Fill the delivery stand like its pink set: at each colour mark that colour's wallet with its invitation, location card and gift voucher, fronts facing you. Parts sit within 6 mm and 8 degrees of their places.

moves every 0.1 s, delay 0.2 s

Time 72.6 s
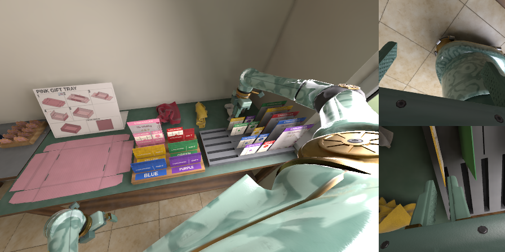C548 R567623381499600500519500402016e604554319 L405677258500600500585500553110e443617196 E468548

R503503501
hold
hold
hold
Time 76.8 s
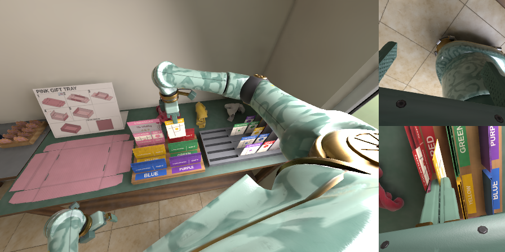C548 R482603347507600501518500402000e554556338 L406677258500600500585500553110e443617196 E468548

R448496480501500497500e442495487
R448497480501500497500e442496481
R449498480501500498500e444496477
R454499482501500499500
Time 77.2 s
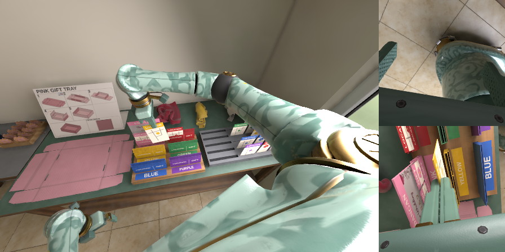C548 R460602339512599502518500402000e529553335 L406677258500600500585500553110e443617196 E468548

R461501484
R473503490
R485505495
R494505498
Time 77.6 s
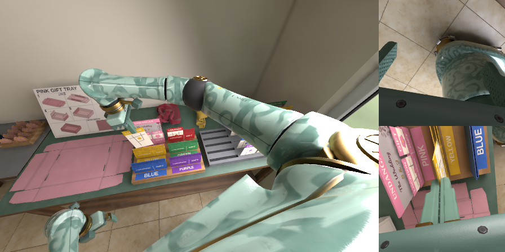C548 R442602331515599503518500402000e508551325 L406678258500600500585500553110e443617196 E468548

R498502500500500500500
R500500500
hold
R501502500
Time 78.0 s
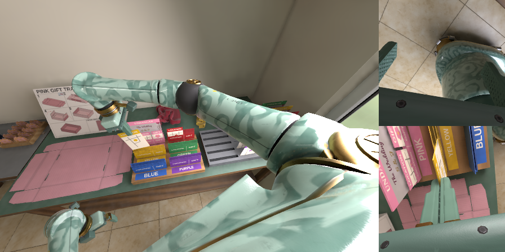C548 R439603331515599503518500402000e504552322 L406678258500600500585500553110e443617196 E468548

R500507500
R500513500
R500517500
R500517500
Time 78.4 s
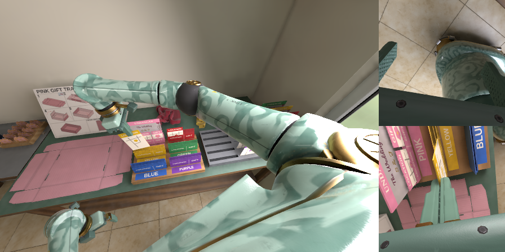C548 R439605331515599503518500402000e504552321 L406678258500600500585500553110e443617196 E468548

R500514502
R500511504
R499509503
R499508501
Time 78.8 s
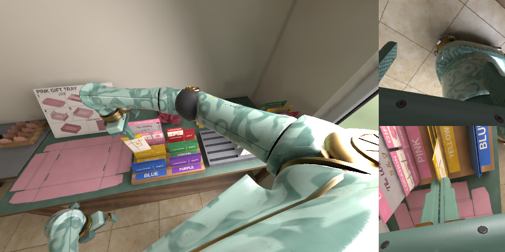C548 R439611331515599503518500402000e503556320 L406678258500600500585500553110e443617196 E468548

R497508499
R496507498
R497507499500499501500
R501508500500500502500
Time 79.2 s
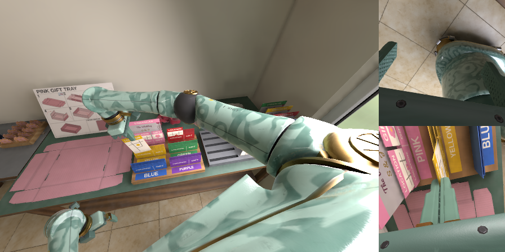C548 R438615332515599503518500402000e502558319 L406678258500600500585500553110e443617196 E468548

R507515500499500506500
R512521501498500510500
R512527501498500510500
R509528501499500508500
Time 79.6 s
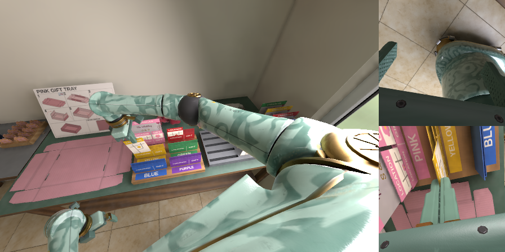C548 R440620332509600502519500402000e505561320 L406678258500600500585500553110e443617196 E468548

R505524499499500505500
R502516500
R501509500500500500500
hold
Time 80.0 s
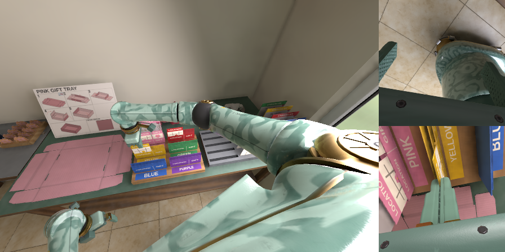C548 R443630332499600500519500402000e515570323 L406678258500600500585500553110e443617196 E468548

hold
hold
R500500500500500500516
hold
hold
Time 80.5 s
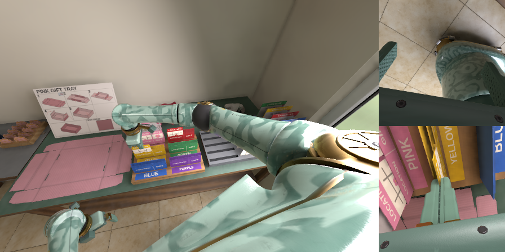C548 R443632332499600500519500402000e515571323 L406678258500600500585500553110e443617196 E468548

hold
R500494499
R500483499
R507477502
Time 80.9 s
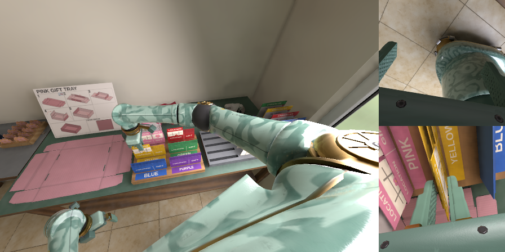C548 R443632332499600500518500402016e515571323 L406678258500600500585500553110e443617196 E468548

R519479505
R533484509
R545489513
R553493515
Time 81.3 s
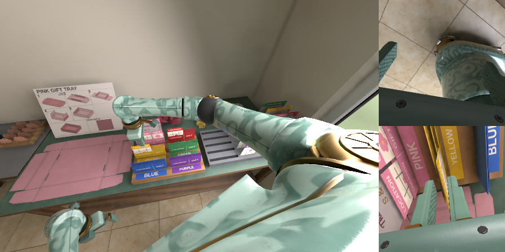C548 R448623334499600501519501402016e519568327 L406678258500600500585500553110e443617196 E468548

R555496515
R556498515
R556500515
R556501515
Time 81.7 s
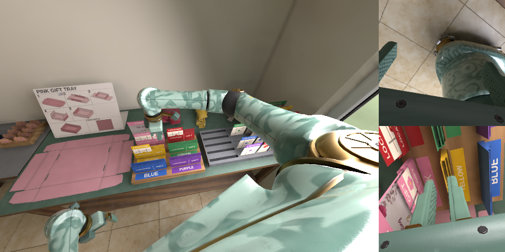C548 R469620340498600501519501402016e540566334 L405678258500600500585500553110e443617196 E468548

R555501515
R556501516
R556502515
R555501515
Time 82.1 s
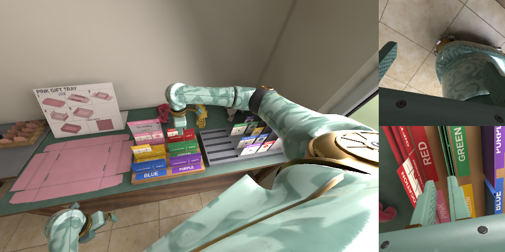C548 R492620347499600501519501402016e562565335 L406678258500600500585500553110e443617196 E468548

R555502515
R554502516
R555502516
R555502515
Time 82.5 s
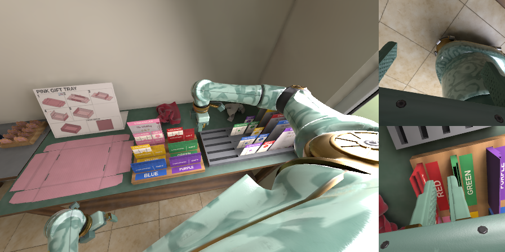C548 R515620353499600501519501402016e583561331 L405678258500600500585500553110e443617196 E468548

R554502515
R554502515
R555502516
R555502516
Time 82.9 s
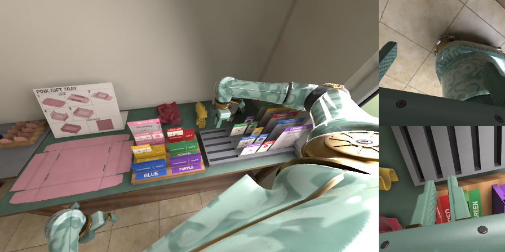C548 R538621360499600500519501402016e599556323 L405678258500600500585500553110e443617196 E468548

R554503515
R551504514
R546504513
R535505510500500499500
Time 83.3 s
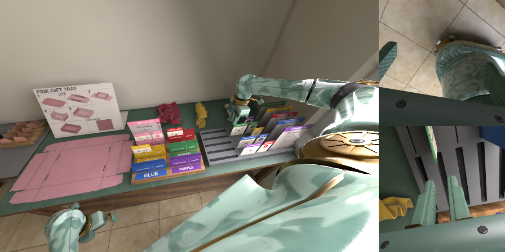C548 R562622367499600500519500402016e609549316 L405678258500600500585500553110e443617196 E468548

R522507507
R510506503
R503503501
hold
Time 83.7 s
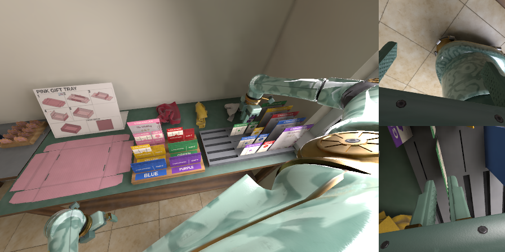C548 R574625371500600500519500402016e612546313 L405678258500600500585500553110e443617196 E468548

hold
R500500499
hold
R500504500
R500510500
R500514500
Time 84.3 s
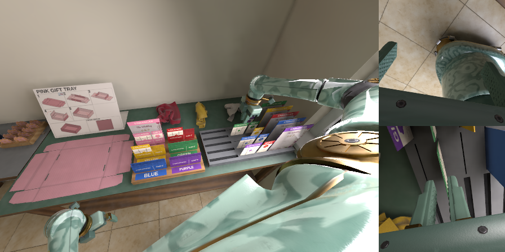C548 R575625371500600500519500402016e612546313 L405678258500600500585500553110e443617196 E468548

R500516499
R500513499
R500509500
R500505500
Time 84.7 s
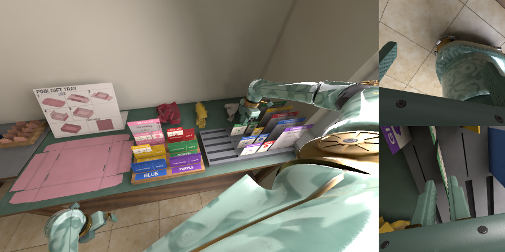C548 R575630371500600500519500402016e611548313 L405678258500600500585500553110e443617196 E468548

hold
hold
R500500499500500500484
hold
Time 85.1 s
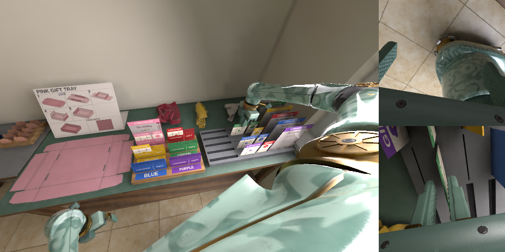C548 R575633371500600500519500402016e610550314 L405678258500600500585500553110e443617196 E468548

hold
hold
R500498500
R500487500
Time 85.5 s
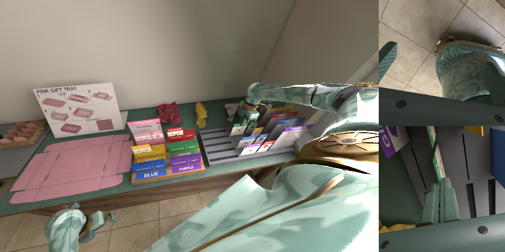C548 R575633371500600500519500402000e610549314 L405678258500600500585500553110e443617196 E468548

R499473499
R493460497
R485453495
R472459490
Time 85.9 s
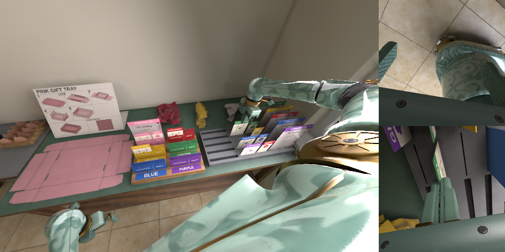C548 R574625371500600500519500402000e611547313 L405678258500600500585500553110e443617196 E468548

R459468486
R450477483
R448484482
R446488482
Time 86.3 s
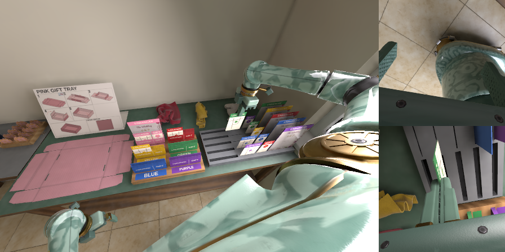C548 R561609366500600501519501402000e612544313 L405678258500600500585500553110e443617196 E468548

R445491482
R446494481500500499500
R446496481500500498500
R446497481500500497500
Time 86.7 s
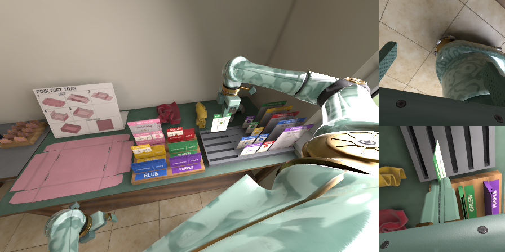C548 R538604359500600501519501402000e603550321 L405678258500600500585500553110e443617196 E468548

R446497481501500496500
R446497481501500495500
R447498482501500495500
R447498482501500495500
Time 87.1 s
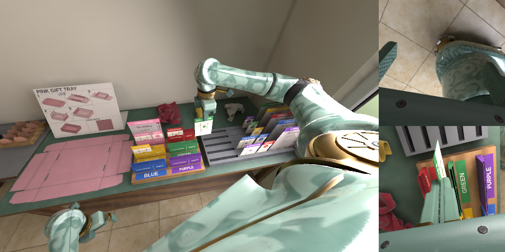C548 R519603351505600501519500402000e586555331 L405678258500600500585500553110e443617196 E468548

R447498481501500495500
R452500483
R459502485500500498500
R472504490
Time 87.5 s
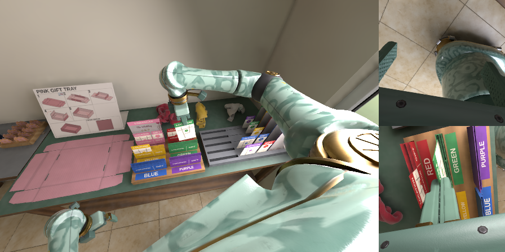C548 R493601343514599503519500402000e562554338 L406678258500600500585500553110e443617196 E468548

R484506494
R494505498
R499502499
hold
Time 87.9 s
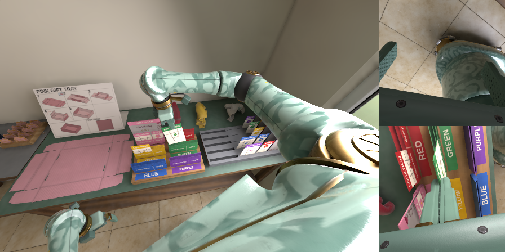C548 R483603339515599503519500402000e548554339 L406678258500600500585500553110e443617196 E468548

hold
hold
Re501489502
R500500500e500476504
Re500470504
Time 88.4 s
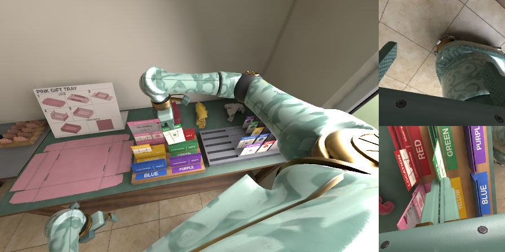C548 R483603339515599503519500402000e547554338 L406678258500600500585500553110e443617196 E468548

Re499469502
Re498469501
Re497469500
Re495468498
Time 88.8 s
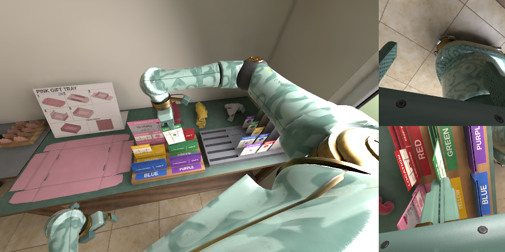C548 R483604339515599503519500402000e547543340 L406678258500600500585500553110e443617196 E468548

hold
hold
Re500497500
hold
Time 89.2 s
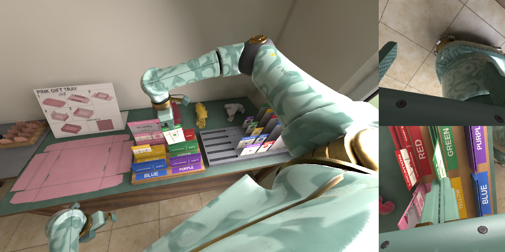C548 R482604339515599503519500402000e545532339 L405678258500600500585500553110e443617196 E468548

hold
R501506500501500500500
R501514500
R501518500
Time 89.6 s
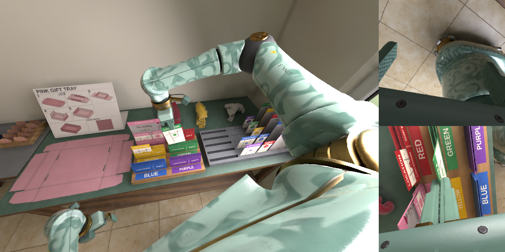C548 R483603339515599503519500402000e545530339 L406677258500600500585500553110e443617196 E468548

R500517501
R500513502
R500511503
R499509503
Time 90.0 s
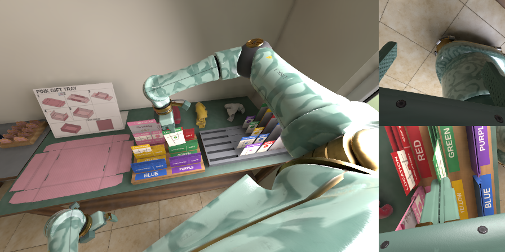C548 R483610339515599504519501402000e544534339 L406678258500600500585500553110e443617196 E468548

R499509501
R497508499
R496507498
R497507499500500501500
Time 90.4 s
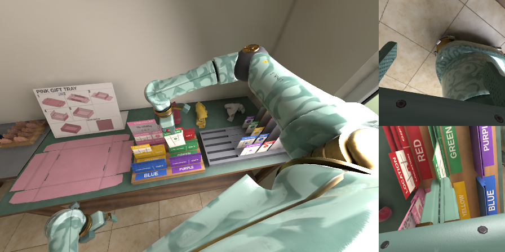C548 R482614340515599504519501402000e544537339 L406678258500600500585500553110e443617196 E468548

R501508500500500502500
R507514500499500506500
R512521501498500510500
R512527501498500510500
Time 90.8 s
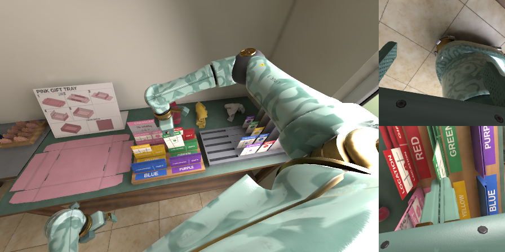C548 R482617340514599504519501402000e543539340 L406678258500600500585500553110e443617196 E468548

R509529501499500508500
R505524500499500505500
R502516500
R500508500
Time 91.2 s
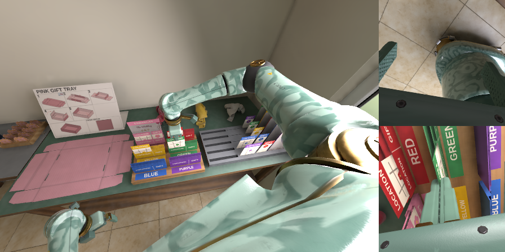C548 R486627341501600501519501402000e553548340 L405677258500600500585500553110e443617196 E468548

hold
hold
R500501499500500500516
hold
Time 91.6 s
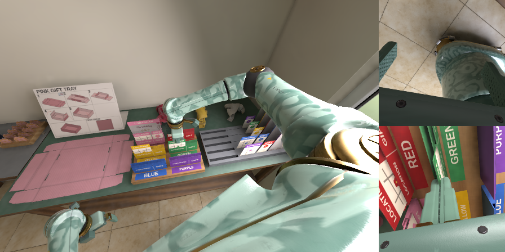C548 R486632341499600500519501402000e554550339 L405678258500600500585500553110e443617196 E468548

hold
hold
R500498500
R500489500
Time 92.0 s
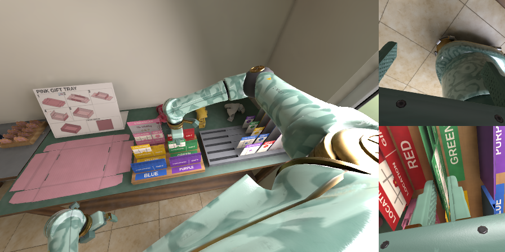C548 R486632341499600500519501402016e554550339 L406678258500600500585500553110e443617196 E468548

R502480500
R510477500
R521479501
R536485502
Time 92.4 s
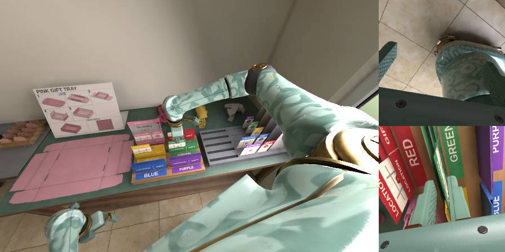C548 R486628341499600501519501402016e556548339 L406678258500600500585500553110e443617196 E468548

R547491503
R552495504
R553497504
R553499503
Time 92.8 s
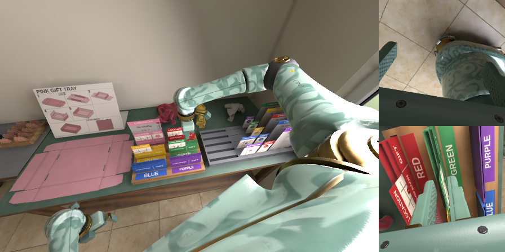C548 R500621342499600501519501402016e570544338 L406678258500600500585500553110e443617196 E468548

R553500503
R553502503
R553502504
R553502504
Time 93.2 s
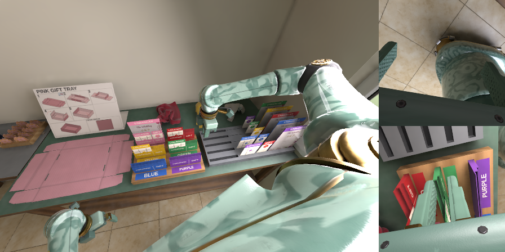C548 R519620343499600501519501402016e591543330 L406678258500600500585500553110e443617196 E468548

R553502504
R552503503
R552504503
R553504504
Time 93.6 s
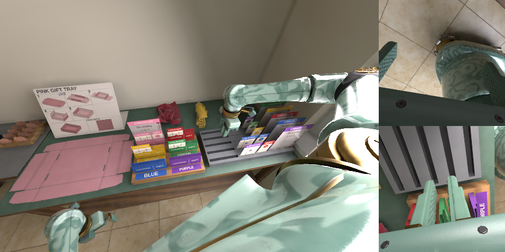C548 R545621346499600501519501402016e608543317 L405678258500600500585500553110e443617196 E468548

R551504504
R546505504
R538505503e512501480
R525507502e507503487 Le501503500
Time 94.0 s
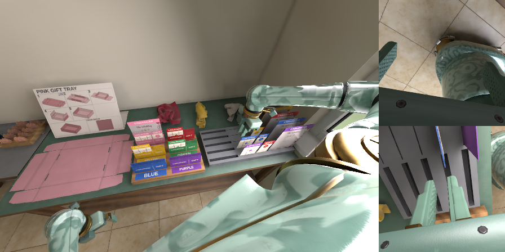C548 R567622347499600501519501402016e619541303 L405678258500600500585500553110e443617196 E468548

R514507501
R506504500
hold
R500501500
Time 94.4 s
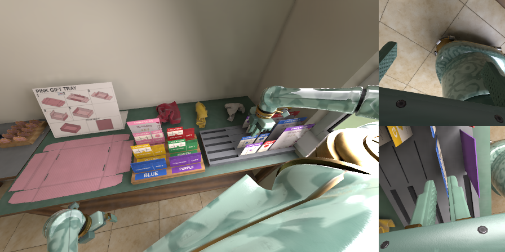C548 R579624348499600501519501402016e623541297 L406677258500600500584500553110e443617196 E468548

hold
R499501500
R500506500
R500512501
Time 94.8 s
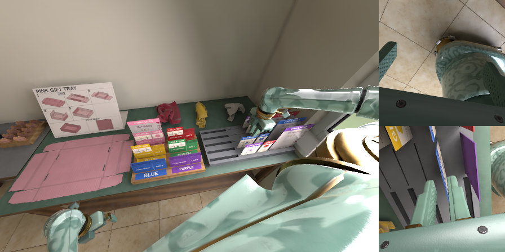C548 R579625348499600501519501402016e623541297 L406677258500600500585500553110e443617196 E468548

R501516501
R500515500
R500511500
R500507500
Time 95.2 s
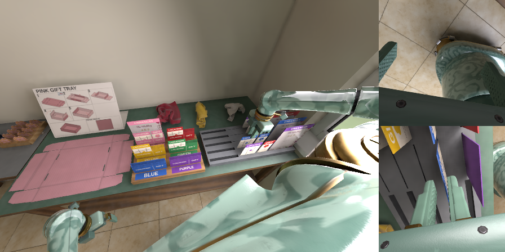C548 R579629348499600500519501402016e622541299 L406677258500600500585500553110e443617196 E468548

hold
hold
hold
R500500499500500500484
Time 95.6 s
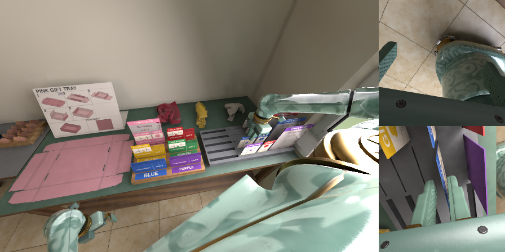C548 R579632349499600501519501402016e621541300 L406677258500600500585500553110e443617196 E468548

hold
hold
hold
R500493500
